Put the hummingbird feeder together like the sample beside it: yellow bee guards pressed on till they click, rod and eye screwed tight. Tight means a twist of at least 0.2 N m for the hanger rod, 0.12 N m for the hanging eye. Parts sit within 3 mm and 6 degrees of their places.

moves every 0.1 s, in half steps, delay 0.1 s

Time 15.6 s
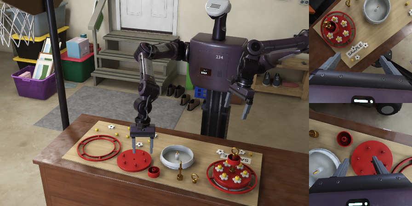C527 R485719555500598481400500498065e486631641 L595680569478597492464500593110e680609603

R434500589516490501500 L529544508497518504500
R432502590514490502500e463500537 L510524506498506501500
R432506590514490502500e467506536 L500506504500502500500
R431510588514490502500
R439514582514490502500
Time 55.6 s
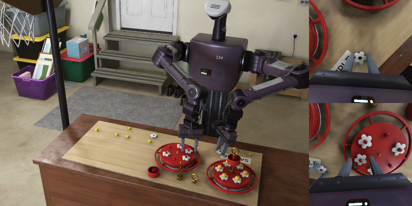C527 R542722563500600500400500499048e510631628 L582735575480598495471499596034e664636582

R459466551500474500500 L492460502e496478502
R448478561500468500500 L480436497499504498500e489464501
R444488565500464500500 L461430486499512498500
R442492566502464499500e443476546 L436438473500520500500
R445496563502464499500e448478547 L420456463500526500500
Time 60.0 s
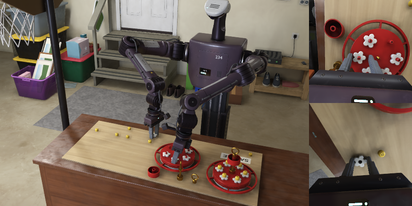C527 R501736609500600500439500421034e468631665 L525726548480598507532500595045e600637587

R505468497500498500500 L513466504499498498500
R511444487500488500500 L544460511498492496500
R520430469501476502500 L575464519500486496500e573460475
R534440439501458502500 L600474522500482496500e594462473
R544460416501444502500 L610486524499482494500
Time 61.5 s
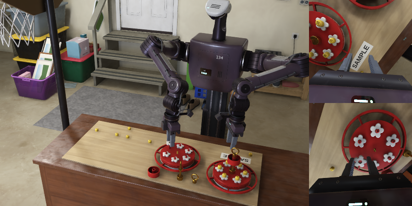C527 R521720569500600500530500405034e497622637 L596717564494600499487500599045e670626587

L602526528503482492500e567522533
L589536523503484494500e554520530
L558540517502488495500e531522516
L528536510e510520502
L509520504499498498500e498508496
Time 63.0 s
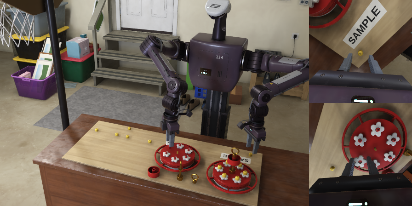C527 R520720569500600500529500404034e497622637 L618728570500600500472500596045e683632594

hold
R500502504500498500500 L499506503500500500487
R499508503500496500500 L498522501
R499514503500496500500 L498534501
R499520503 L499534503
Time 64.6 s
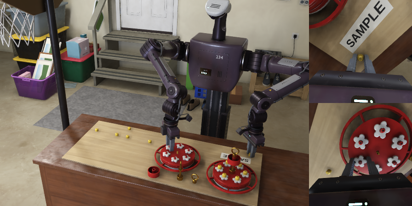C527 R521726569500600500532500405038e497625635 L618736569500600500472500596016e681635592

hold
R499494503 L499494503
R499480503 L499482503
R489466510500508500500 L495462503
R466458527500526500500 L480442501
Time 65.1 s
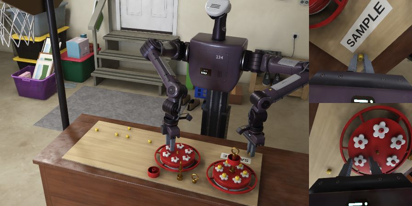C527 R520724569500600500532500405045e497623636 L618733569500600500472500596016e682634593

R444462543500542500500 L458432502
R424474553500556500500e445490549 L430440500
R413488559500564500500e441496556 L410456495
R412494560500566500500 L400472494
R414498561502566499500 L400484494
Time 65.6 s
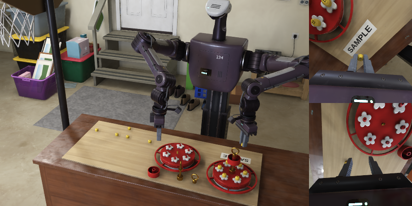C527 R502717582500600499484499401045e480621651 L601719568500600500472500596016e666626586

R415498562502566499500 L400492494
R417500561500566500500 L398496495e395492476
R418506559500564500500 L398496495e394494483
R418516559500564500500 L400498494e398500490
R423530556500560500500 L400500494
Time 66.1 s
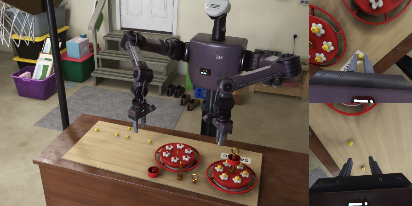C527 R479718597500600500429500430045e467626670 L573717566500600501472500596016e639624580

R436540547501550502500 L400498494
R463542528501530502500 L401498493
R487536514500514500500e499512494 L413500494
R497516504e503502489 L435500496
L460498496
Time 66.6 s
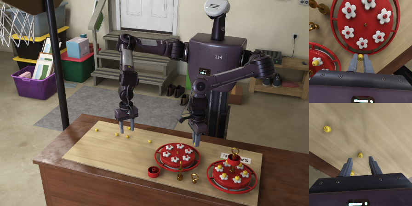C527 R466728606501600500410501456045e464631675 L546717564500600501472499596016e614627583

R505496502 L484496499
hold
hold
hold
hold
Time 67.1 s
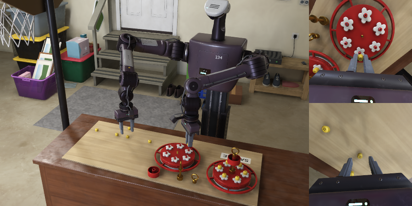C527 R466728606500600500410500456045e464631675 L542717563500600500472500596016e611627584

hold
R504498500 L507500501
R506498499
hold
hold
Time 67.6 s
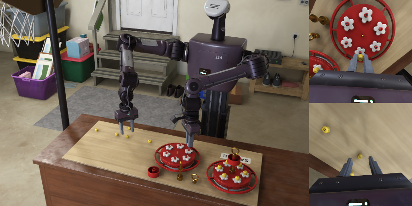C527 R467728605500600500410500456045e464631675 L542717563500600500472500596016e612627584

hold
R504514503500500500487 L503512501
R505530504 L502526499
R504534503 L502532499
R504528503 L503526501
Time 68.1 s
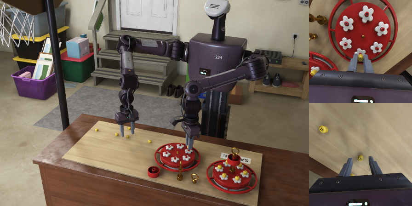C527 R467733606500600500410500456036e464633674 L542722563500600500472500596016e611630583

R504516503 L504514503
hold
hold
hold
hold
R503498501501500502468 L504500503500500500512
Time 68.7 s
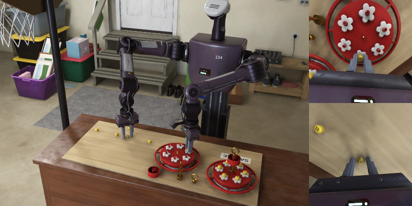C527 R467736606500600500410500456032e464634674 L542724563500600500472500596016e611631583

hold
R504498503500500500500
hold
hold
R503498501
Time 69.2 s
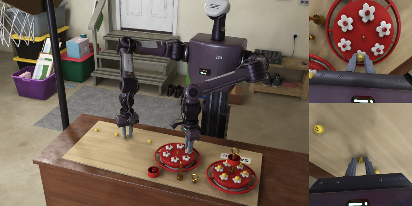C527 R467736606500600500410500456016e464634673 L542724563500600500472500596028e611631583

hold
hold
R503490501 L504490500
R503478501 L503476501e492484506
R508458498 L515462499498500505500
R519436492 L536458495496500513500
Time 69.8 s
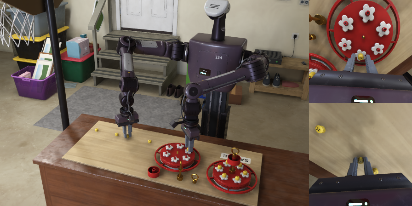C527 R467733606500600500410500456016e464632674 L542721563500600500472500596028e613628583

R540430477 L559466487495500521500
R565440459 L573482484493500526500
R579458448e531478439 L571494485493500526500
R585474442e538482430 L553498490493500522500
R583488443e542492429 L529498496496500513500
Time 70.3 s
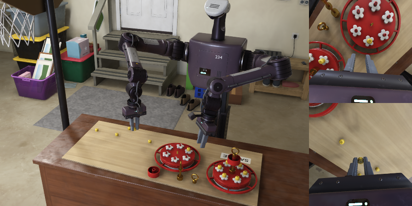C527 R482718596500600500410500456016e470626664 L558715559479598494472500596028e645627579

R582496446e544500429 L510498502
R582498446e549504429
R584498445e555506428
R584498445e560510430
R586500444e566506436
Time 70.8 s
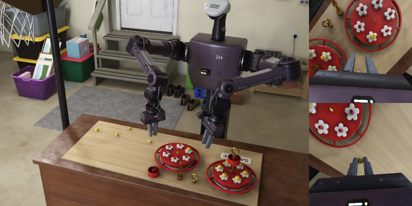C527 R504717580500600500410500456016e484626645 L560715559475597493472500596028e648628580

R576498451e568498444
R556498464e559494458
R533498481e539496475
R511498494e517502489
hold
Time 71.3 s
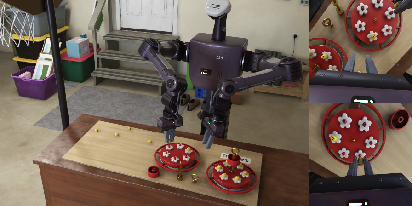C527 R520717569500600500410500456016e496625637 L561715558475597493472500596028e648628580

hold
hold
hold
hold
R500498504
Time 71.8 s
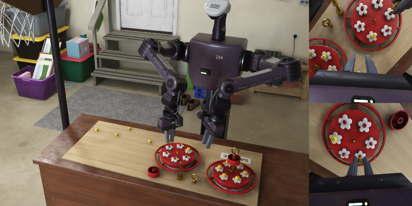C527 R520717569500600500410500456016e495625637 L560715559475597493472500596028e648628580

R498498505
hold
hold
hold
R500514504
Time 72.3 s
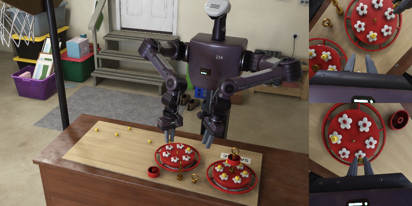C527 R520717569500600500410500456016e495625637 L560715559475597493472500596028e648628580

R501526506
R501530506
R500528504
R499516503
hold
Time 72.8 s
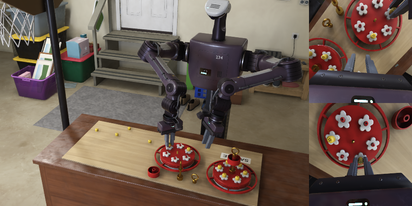C527 R520724570500600500410500456016e495629636 L560715558475597493472500596028e648628580

hold
R500498504500500500516 L499498503500500500504
hold
hold
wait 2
L502498504
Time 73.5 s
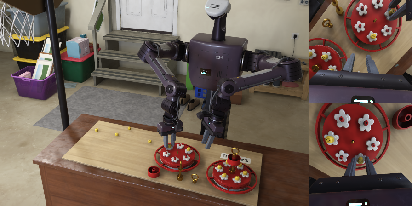C527 R520724570500600500410500456032e495629636 L560715558475597493472500596032e648628580

R502496504
R502484504
R497468506 L496498505
R472460519 L479498516499500503500
R444462536 L454500529
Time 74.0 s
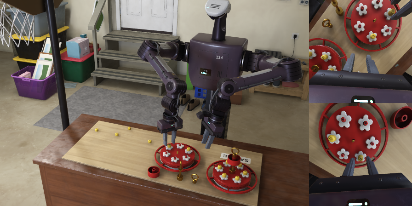C527 R518718571500600500410500456032e492626638 L559715559474596493472500596032e647628579

R423472552e449478549 L430500543498500505500e444500496
R409482559e446484556 L414498552497500506500e433500497
R408492562e447492559 L409496554497500506500e428504500
R410496561e454498558 L411498554497500508500e424508501
R411496558e458500558 L412498553499500507500e422508507
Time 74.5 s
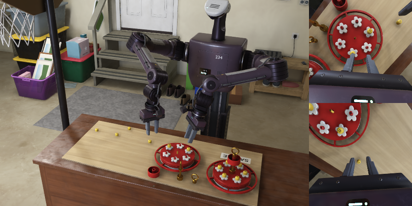C527 R494714586500600500410500456032e477622655 L536715572470595491472500596032e629628579

R412496557e463502558 L414496552499500507500e421512509
R412500560e466504556 L414498552497500508500e422512516
R411504558e471506553 L413502554497500508500e421512521
R412510557e476510549 L415508553497500508500e421516526
R414516556e478514545 L416514551497500508500e423522529
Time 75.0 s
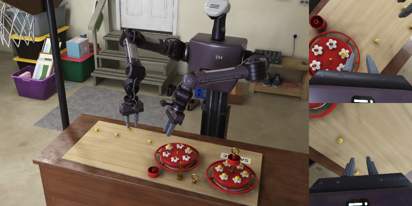C527 R469715601500600500410500456032e467623673 L511716586464593490472500596032e608631584

R420530553 L423528547497500508500e428528531
R431544545e481536528 L434540541498500505500
R455548530e486538512 L458544527
R480544517 L481540512499500503500
R498524505 L499524503
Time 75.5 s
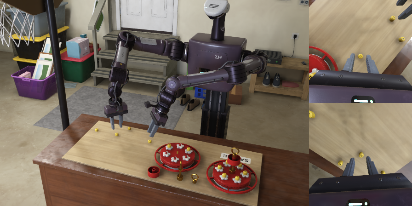C527 R452727611501600500410501456032e463630680 L495726596460591489472500596032e593639591

R505506502 L506506499
hold
hold
hold
hold
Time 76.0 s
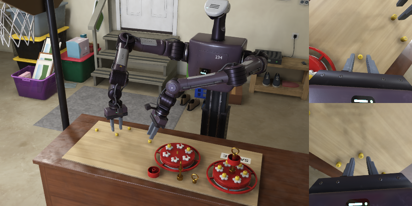C527 R452728612500600500410500456032e463631680 L496727595460591488472500596032e593639591

L503498501
hold
hold
hold
hold
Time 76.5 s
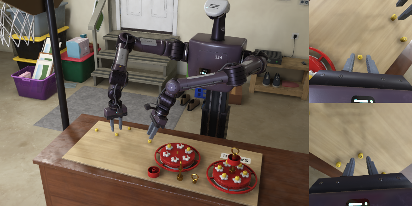C527 R452728611500600500410500456032e463631680 L496727595460591488472500596032e593639591

L501514502
L501532502
R503498501 L501536502
L502530499
L503516501
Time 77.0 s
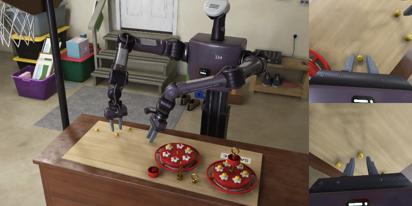C527 R452728611500600500410500456032e463631680 L495734595460591488472500596032e592644591

hold
hold
hold
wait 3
L504498500
hold
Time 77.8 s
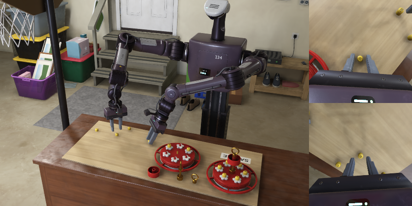C527 R452728611500600500410500456032e463631680 L495735595460591488472500596032e592644591

hold
hold
L503498501500500500468
hold
hold
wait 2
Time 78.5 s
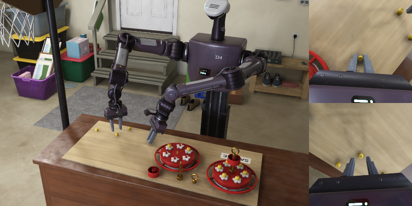C527 R452728611500600500410500456032e463631680 L495735595460591488472500596016e592644591

hold
L504490503
L504478503
L506456495
L512432485e515460494
L523424463
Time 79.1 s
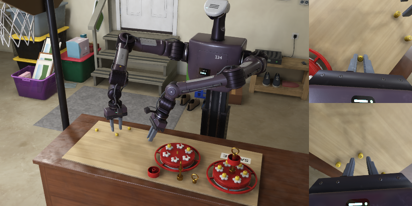C527 R452728611500600500410500456032e463631680 L496728594460591488472500596016e594639590

L537438438
L547460417
L552480410
L555494406e545496479
L554498404e541496483
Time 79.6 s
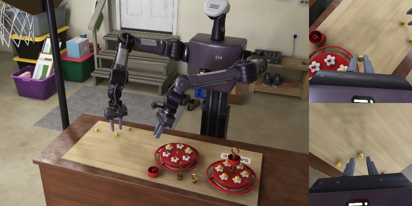C527 R452728611500600500410500456032e463631680 L506716574460591489472500596016e608633583

L546498420e532500488
L536498439e523502492
L525498462
L512498485
hold
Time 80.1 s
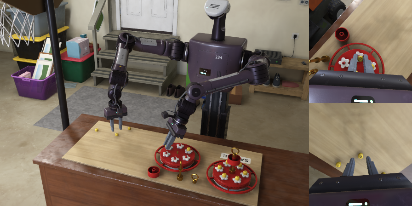C527 R452728611500600500410500456032e463631680 L516716557460591489472500596016e615633581

hold
hold
hold
R504514500 L501512502
R504530500e498526488 L500524500
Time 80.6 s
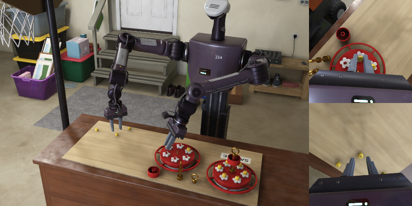C527 R452729611500600500410500456032e463631680 L515717557460591488472500596016e614634581

R502536499e498528488 L500530500
R502530499e500520487 L500528500
R504514500 L503516501
R505502502
hold
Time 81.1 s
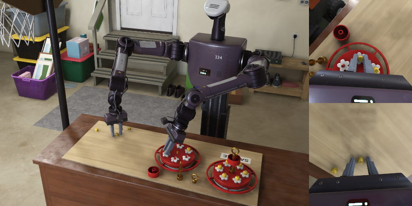C527 R452736611500600500410500456032e462636679 L515723556460591488472500596016e613637581

hold
hold
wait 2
R504496500 L504498503
hold
hold
